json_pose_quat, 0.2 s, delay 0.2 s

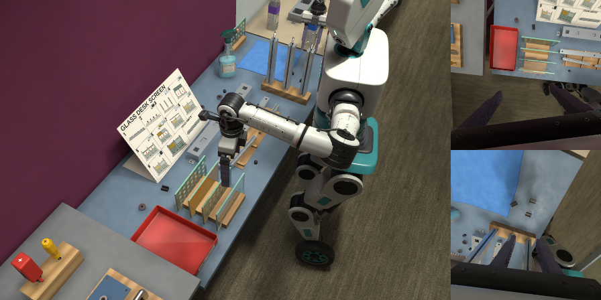R 208 -447 933, 3 33 -94, -100 6 -1, 54. L 373 474 1107, 0 0 -100, 0 -100 0, 128. Base. Camera 192 1218 2108, 16 -62 -77, -97 -25 -1
{"right": {"position": [0.208, -0.447, 0.933], "rotation": [0.128, -0.675, 0.718, 0.110], "gripper": 0.054}, "left": {"position": [0.373, 0.474, 1.107], "rotation": [0.000, 1.000, 0.000, 0.000], "gripper": 0.128}, "base": [0.000, 0.000, 0.000]}

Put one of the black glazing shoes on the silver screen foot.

{"right": {"position": [0.209, -0.446, 0.834], "rotation": [0.131, -0.641, 0.748, 0.112]}}
